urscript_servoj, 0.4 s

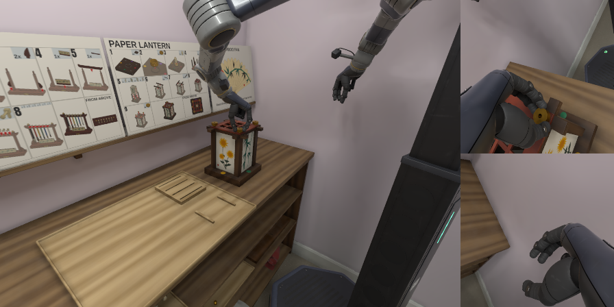R joints -97 75 139 131 -24 -33 -30, 303 -198 328, 0 0 -100, 83 -56 0, 34, tips 15 23 125, 24 71 126, 6 71 125, -10 40 67, -21 39 60. L joints 59 61 -107 70 106 -68 -100, 410 224 233, 0 0 -100, 27 96 0, 17, tips 16 -30 125, 24 -62 125, 7 -63 126, -10 -41 57, -22 -42 51. Torso joints 837. Base. Camera -256 693 498, 76 -49 -41, -53 -85 3
servoj([-1.6900, 1.3168, 2.4319, 2.2948, -0.4158, -0.5761, -0.5274]) # right
rq_move(165) # right
set_thumb([0.015, 0.023, 0.125]) # right
set_index([0.024, 0.071, 0.126]) # right
set_middle([0.006, 0.071, 0.125]) # right
set_ring([-0.010, 0.040, 0.067]) # right
set_little([-0.021, 0.039, 0.060]) # right
servoj([1.0219, 1.0608, -1.8698, 1.2284, 1.8516, -1.1804, -1.7536]) # left
rq_move(210) # left
set_thumb([0.016, -0.030, 0.125]) # left
set_index([0.024, -0.062, 0.125]) # left
set_middle([0.007, -0.063, 0.126]) # left
set_ring([-0.010, -0.041, 0.057]) # left
set_little([-0.022, -0.042, 0.051]) # left
set_torso([0.837])
set_base([0.000, 0.000, 0.0000])

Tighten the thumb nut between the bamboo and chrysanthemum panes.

servoj([-1.6934, 1.3187, 2.4334, 2.2981, -0.4142, -0.5758, -0.5271]) # right
set_ring([-0.010, 0.041, 0.066]) # right
servoj([0.6871, 1.1204, -1.8566, 1.0037, 1.8256, -1.5273, -2.3243]) # left
rq_move(249) # left
set_thumb([0.016, -0.050, 0.117]) # left
set_index([0.022, -0.053, 0.122]) # left
set_middle([0.005, -0.052, 0.121]) # left
set_ring([-0.010, -0.042, 0.056]) # left
set_little([-0.021, -0.042, 0.051]) # left
set_base([0.000, 0.000, -0.0006])
